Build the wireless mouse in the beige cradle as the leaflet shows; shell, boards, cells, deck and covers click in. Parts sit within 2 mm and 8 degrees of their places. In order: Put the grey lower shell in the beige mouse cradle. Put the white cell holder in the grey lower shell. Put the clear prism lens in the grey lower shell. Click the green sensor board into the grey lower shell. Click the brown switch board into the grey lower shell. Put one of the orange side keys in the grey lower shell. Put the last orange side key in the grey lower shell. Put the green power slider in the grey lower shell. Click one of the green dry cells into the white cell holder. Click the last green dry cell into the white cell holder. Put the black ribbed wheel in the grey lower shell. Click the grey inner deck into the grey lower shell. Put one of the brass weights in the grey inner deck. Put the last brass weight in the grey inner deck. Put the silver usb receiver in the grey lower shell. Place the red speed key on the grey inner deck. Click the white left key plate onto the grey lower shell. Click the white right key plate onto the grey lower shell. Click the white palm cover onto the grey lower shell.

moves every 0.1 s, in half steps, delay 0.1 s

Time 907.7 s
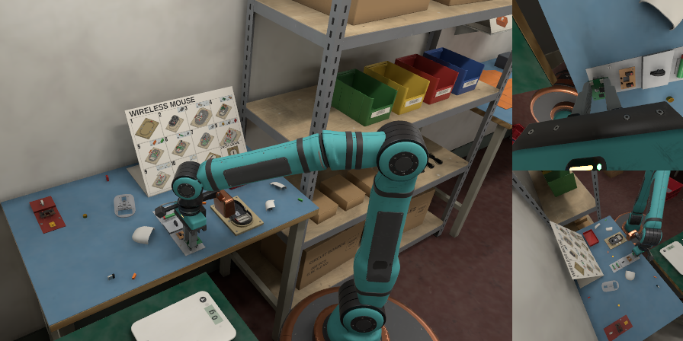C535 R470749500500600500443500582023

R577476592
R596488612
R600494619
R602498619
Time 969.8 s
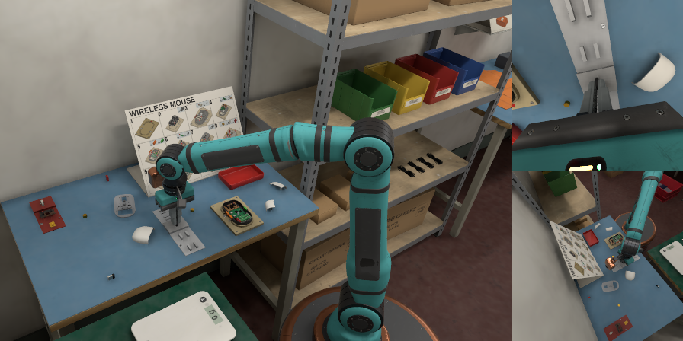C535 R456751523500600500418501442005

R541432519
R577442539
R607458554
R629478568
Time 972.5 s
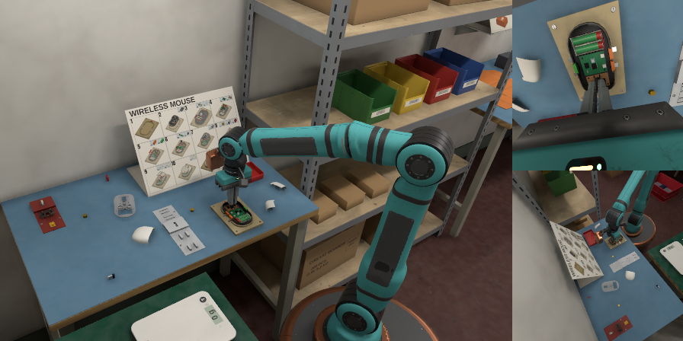C535 R499748546500600500418500442005

R502494498
hold
R502496498
R502500498
R502502498
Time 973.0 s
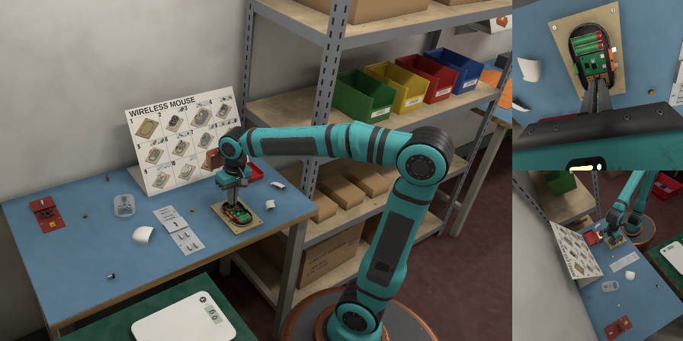C535 R499747546500600500418501442005

hold
hold
R502500500
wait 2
R502498498500500500510
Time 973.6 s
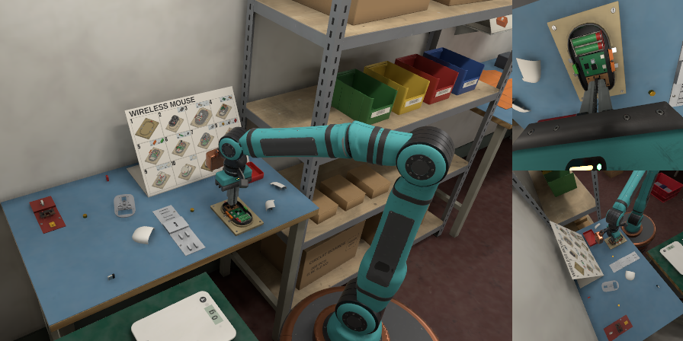C535 R499748546500600500418500442005

R502498498500500500505
hold
hold
R500490500
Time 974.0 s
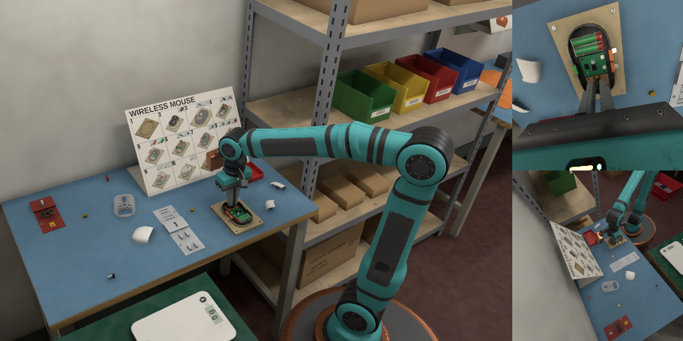C535 R499748546500600500418501442010

R498478500500498500500
R484468500500484500500
R458466499500460500500
R423472499500430500500
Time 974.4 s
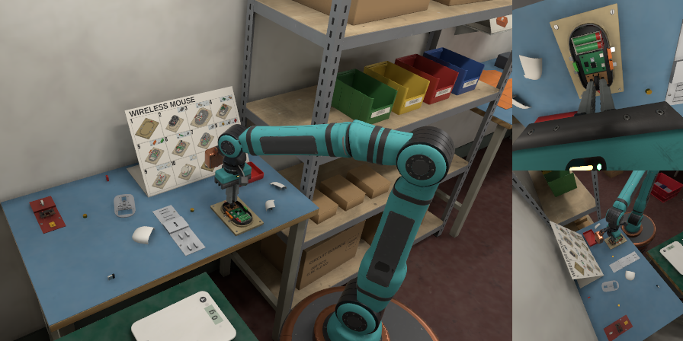C535 R498745546501600500421501439010

R397482498500406500500
R381490498500392500540
R375494498500386502540
R373496499500384502540
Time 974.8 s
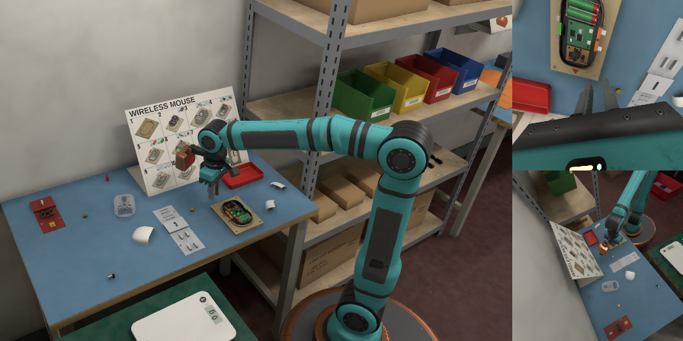C535 R479742546501600501470501405040

R373498499498382502540
R373498497498382500526
R373498497498382500500
R373498497500384500500
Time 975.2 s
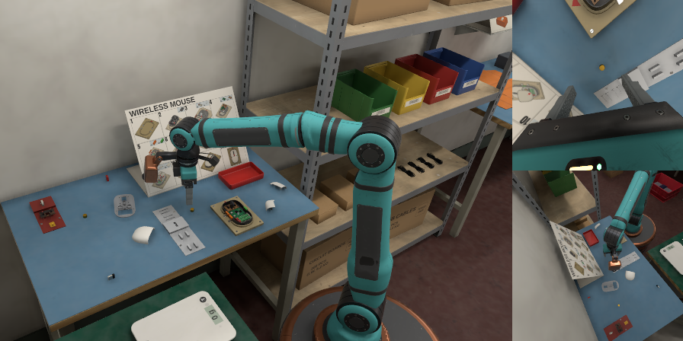C535 R457742545500600500537500407084

R373498499500384500500
R373498499500384502500
R373498499498384500500
R373500499498384500500
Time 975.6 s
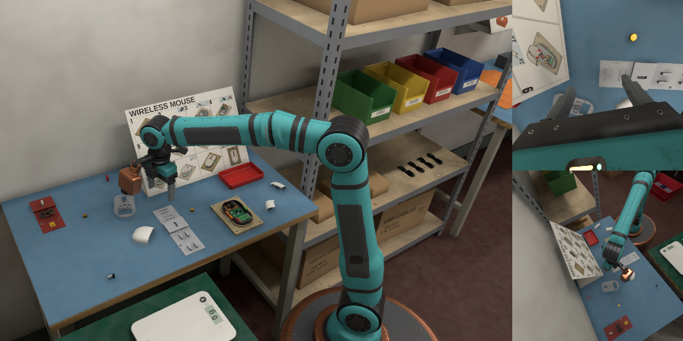C535 R436742545500600501587500451084

R373502499500384500500
R383512499500392500500
R401522499500408500500
R429530498500434500500
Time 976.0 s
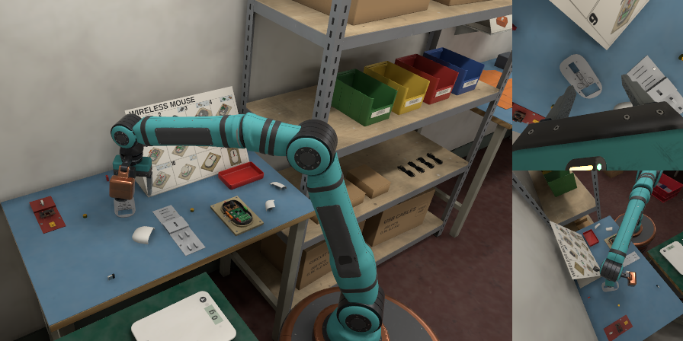C535 R418743545501600500600499505084

R462528498500462502500
R486520500
R498510502
R502504502
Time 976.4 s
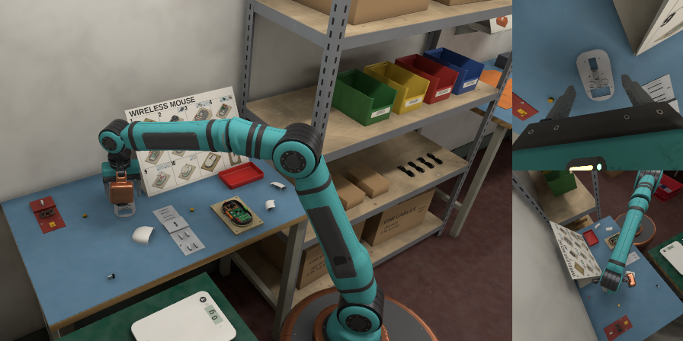C535 R410748545500600501596500528084

hold
hold
hold
R502508500
R500520500
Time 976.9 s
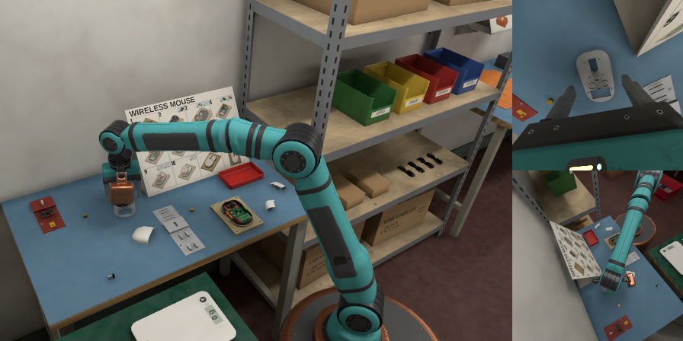C535 R410749545500600501596500528084

R500534500
R500540500
R500532502
R502520502
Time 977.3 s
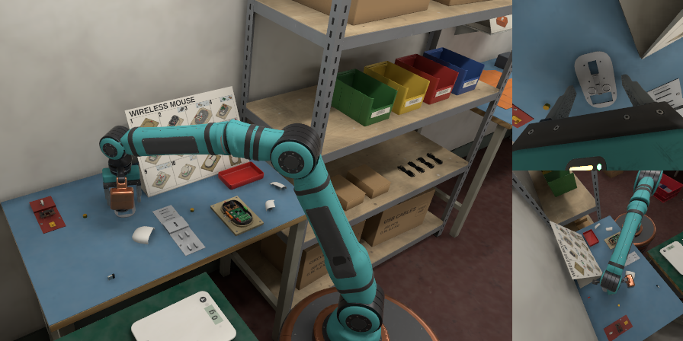C535 R410755545500600501596500528084

R502508502
R502502500
hold
R502498500498500500473
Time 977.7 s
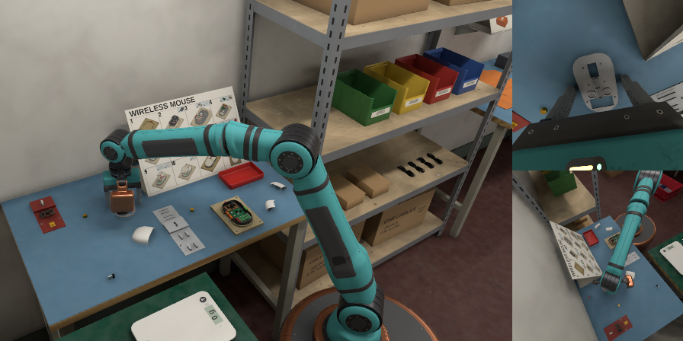C535 R410756545500600501596500528084

hold
hold
hold
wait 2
R502480500
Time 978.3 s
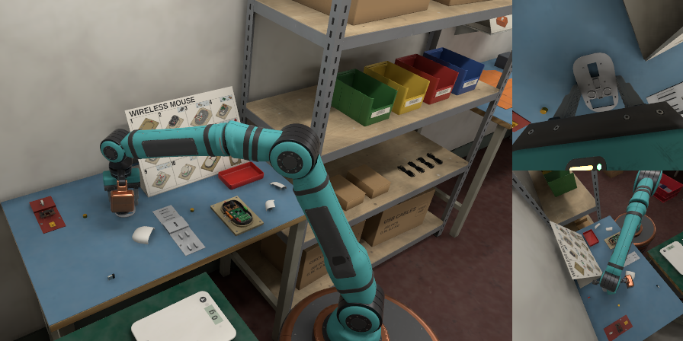C535 R410756545500600500596500528065

R504458500
R514418500
R530390499500498500500
R560382499500494500500
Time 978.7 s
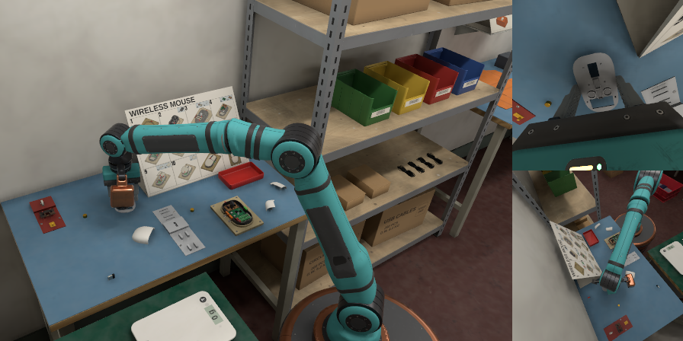C535 R411746545500600500596500528065

R592398495500490500500
R624432494500488500500
R644462493500486500500
R656484492500486498500
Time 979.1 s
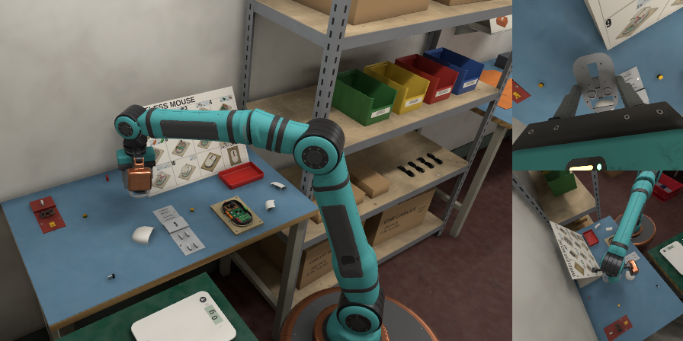C535 R429733544499600500594501534065

R658494494500484498500
R660498492500484498500
R660498492500484500500
R660498492500484500500
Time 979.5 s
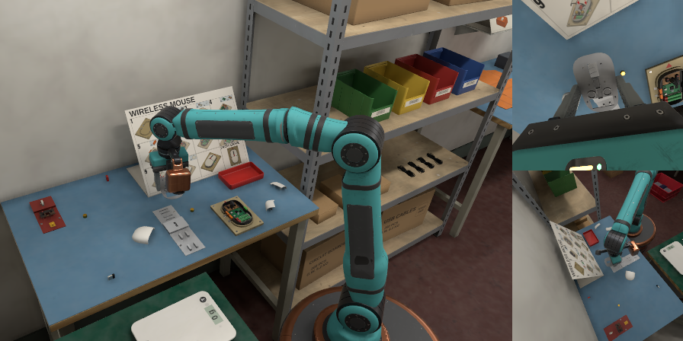C535 R455733543499600500590501543065

R660496492500484498500
R658498492500484498500
R658500492500484498500
R654512492500486498500
